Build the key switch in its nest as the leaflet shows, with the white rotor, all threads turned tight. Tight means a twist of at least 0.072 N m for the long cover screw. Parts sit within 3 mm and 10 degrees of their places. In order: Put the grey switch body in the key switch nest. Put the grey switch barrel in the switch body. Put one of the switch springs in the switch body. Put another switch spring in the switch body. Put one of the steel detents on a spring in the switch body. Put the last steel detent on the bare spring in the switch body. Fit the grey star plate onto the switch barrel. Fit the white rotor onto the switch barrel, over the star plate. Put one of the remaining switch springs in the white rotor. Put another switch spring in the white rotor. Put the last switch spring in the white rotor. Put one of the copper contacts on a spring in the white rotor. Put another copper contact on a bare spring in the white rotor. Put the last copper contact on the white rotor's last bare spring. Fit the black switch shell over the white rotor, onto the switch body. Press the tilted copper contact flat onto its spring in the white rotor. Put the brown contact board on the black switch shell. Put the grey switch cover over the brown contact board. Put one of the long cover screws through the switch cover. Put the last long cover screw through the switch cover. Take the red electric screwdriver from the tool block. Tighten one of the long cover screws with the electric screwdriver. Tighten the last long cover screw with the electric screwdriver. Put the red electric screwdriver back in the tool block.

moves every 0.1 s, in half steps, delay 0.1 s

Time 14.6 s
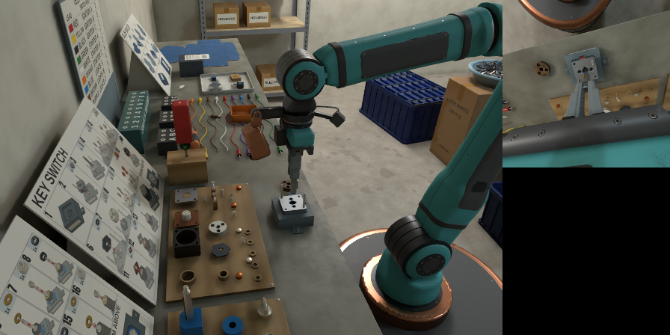C533 R522624432500600500516500401008

hold
hold
hold
R500510500501502502500
R500522500501504504500
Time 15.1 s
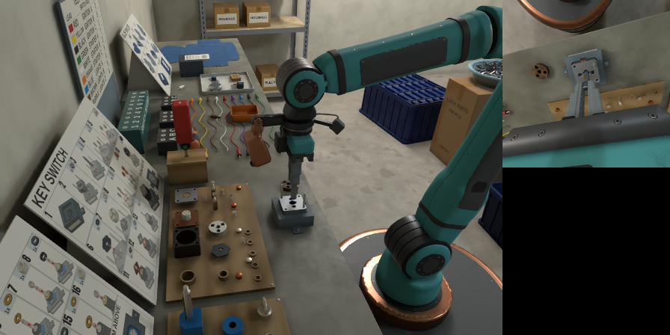C533 R522626432499600500515500401008

R500530500
R502532501
R502536501
R502542501
R502542501
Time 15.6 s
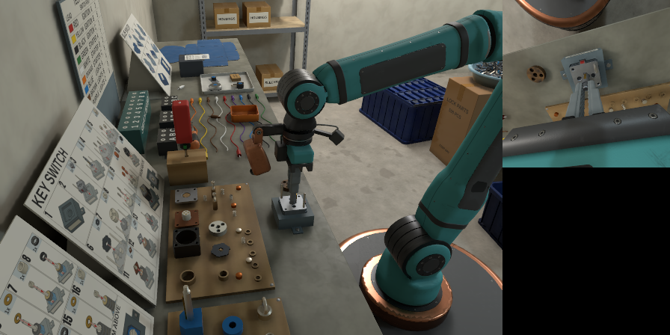C533 R522632432498600500514500401008

R502536501
R502522501
hold
hold
hold
R502500501500500500512
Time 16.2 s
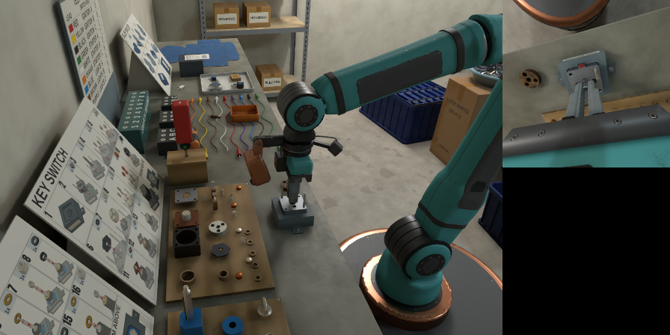C533 R522638432498600500514500401008

hold
hold
hold
R502484501
R502458501
